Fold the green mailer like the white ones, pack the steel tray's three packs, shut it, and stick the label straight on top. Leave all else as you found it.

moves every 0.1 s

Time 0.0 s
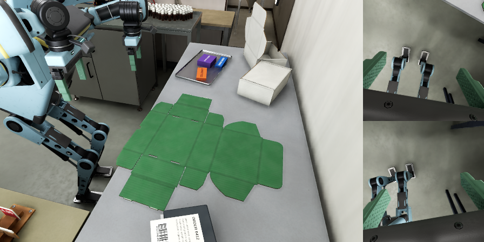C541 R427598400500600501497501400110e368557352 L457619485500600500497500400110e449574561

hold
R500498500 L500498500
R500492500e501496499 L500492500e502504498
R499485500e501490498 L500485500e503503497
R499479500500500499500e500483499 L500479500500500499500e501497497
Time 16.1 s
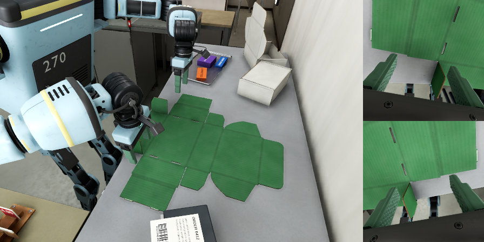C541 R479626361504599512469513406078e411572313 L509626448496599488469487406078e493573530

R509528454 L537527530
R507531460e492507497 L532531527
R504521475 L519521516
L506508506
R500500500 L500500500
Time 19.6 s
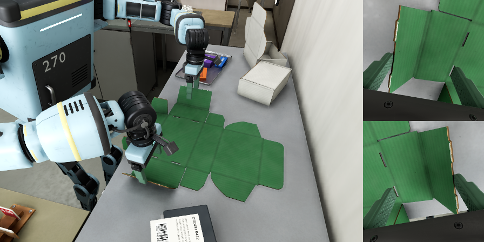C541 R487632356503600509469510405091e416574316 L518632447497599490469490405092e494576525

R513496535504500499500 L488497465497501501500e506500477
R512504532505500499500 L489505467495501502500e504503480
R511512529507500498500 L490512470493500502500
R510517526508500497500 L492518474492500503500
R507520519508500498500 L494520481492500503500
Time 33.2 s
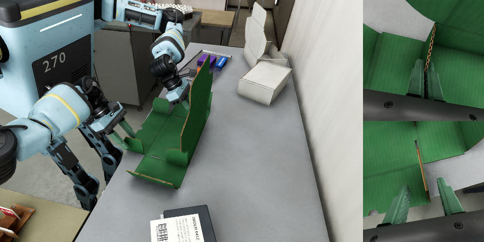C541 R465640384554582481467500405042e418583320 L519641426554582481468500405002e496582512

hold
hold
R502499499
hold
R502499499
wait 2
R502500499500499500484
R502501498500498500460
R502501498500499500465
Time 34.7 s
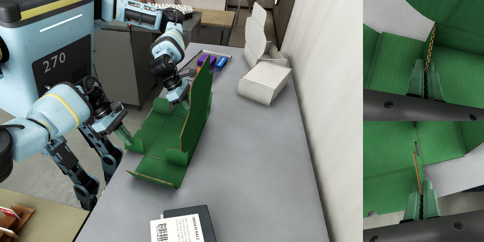C541 R466640383549586484469500405002e418580319 L519641426554582481468500405002e496582512

R512492496509500523500
R513493496509500523500
R513494496509500523500
R514495496510501523500
R515497496510501523500
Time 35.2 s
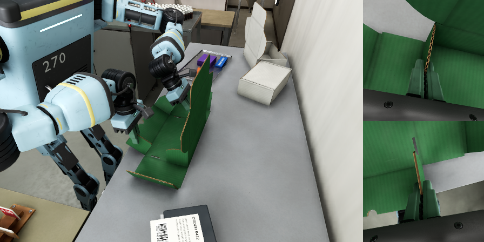C541 R472636381505600497470499405002e423573321 L519641426555582481468500405002e496582512

R515498496509500523500
R515500497509500521500
R513501498508501518500e518502519
R508501499505501510500
R504502501502500502516
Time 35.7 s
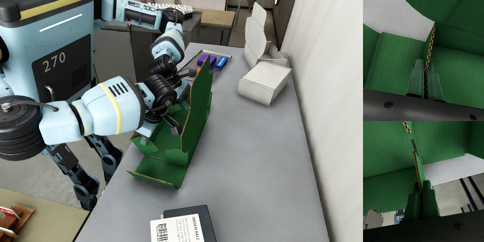C541 R477635379469595509469499405002e431574330 L519641426555582481468500405002e496582512

R501502502500500498500
R500501502499500496536
R498501502499500494500
R496500501498498491540
R492498500498491487540
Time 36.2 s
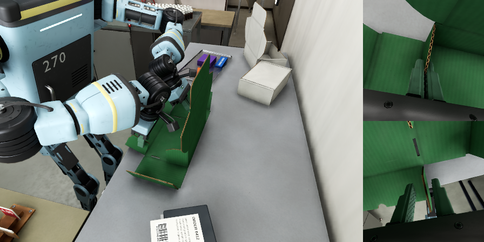C541 R476635380478597507471500404034e429573328 L519641426555582481468500405002e496582512

R490497499497483484540
R489498499496477485531
R489500500496473486532
R489502500495468488500e488494489
R489503500494464490518e490493491
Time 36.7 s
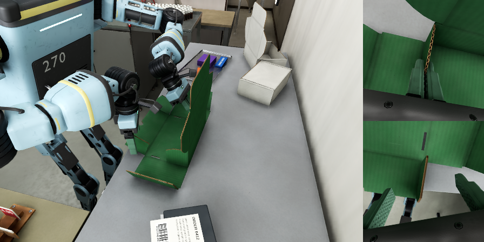C541 R470634380504600498517497401094e421571320 L519641426555582481468500405002e496582512

R492504501493464491500
R495505500492467492500
R497510500492472493500
R499514499493476494500
R501519499494480496500
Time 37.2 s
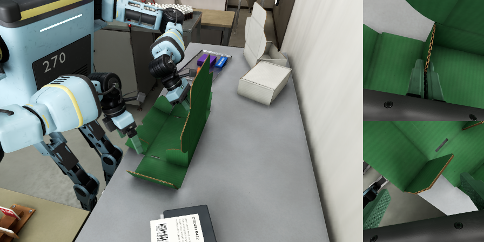C541 R467638380522597493567480428109e418571317 L519641426555582481468500405002e496582512

R501522499494484497500
R501515499496491498500
hold
hold
R501501500500500500500
hold
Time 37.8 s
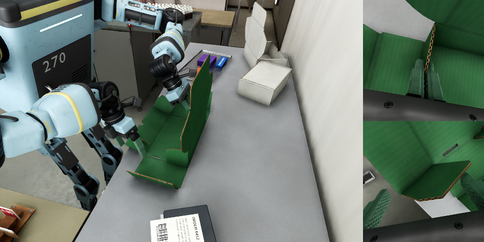C541 R467644380527596492576474441109e418573317 L519641426555582481468500405002e496582512

R503500499e502496501
R507500497
R509499496
R509498496
R509493496
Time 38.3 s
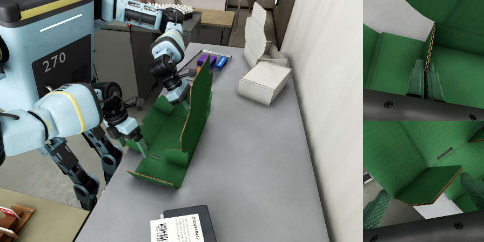C541 R469644379527596491576474441109e418572318 L519641426555582481468500405002e496582512

R508488497
R510485497
R511486496500500500500
R512487496500499500500
R515487496499497500500
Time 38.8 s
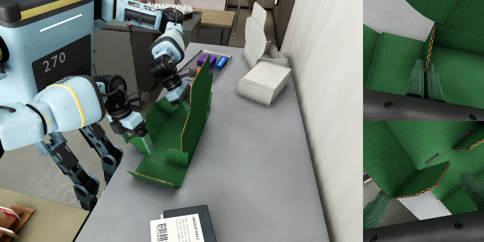C541 R474636377526596492577474442110e419568318 L519641426555582481468499405002e496582512

R517489497498494501500
R519491499498491501500
R521494499498489503500
R522496499499488505500
R522499499500488506500
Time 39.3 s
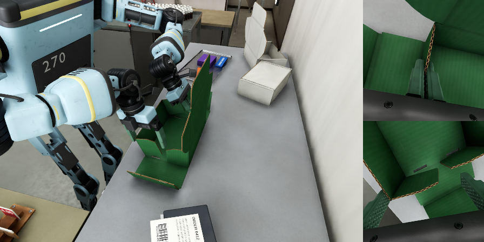C541 R483632376522597493588477457110e424564321 L519641426555582482469500405002e496582512

R522500498500490506500e514495511
R517503498501494506500
R510506499501497505500
R505510499501499504500
R502514499501500503500
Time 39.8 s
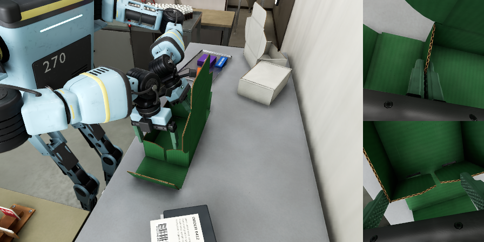C541 R490634376511599496594488467110e429564326 L519641426555582482469500405002e496582512

R502513499
hold
R501510499
R501510499501501502500
hold
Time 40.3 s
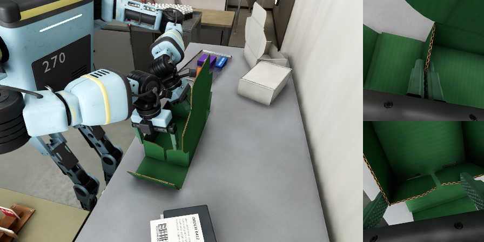C541 R490635376512599496593487467109e429565326 L519641426555582482469500405002e496582512

L499511501
L499507501
L499506501501501502528e500497501
L499505501
hold
hold
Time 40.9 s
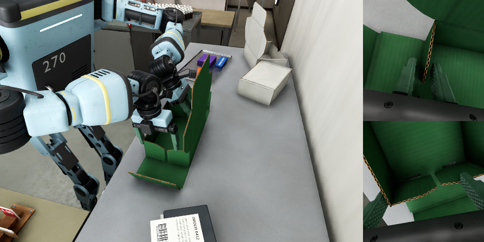C541 R490635376513599496593487467109e429565326 L519642426554582482468500405030e496582512

hold
hold
L498496501501500502500
L492485502502499505500
L488477504503498508500
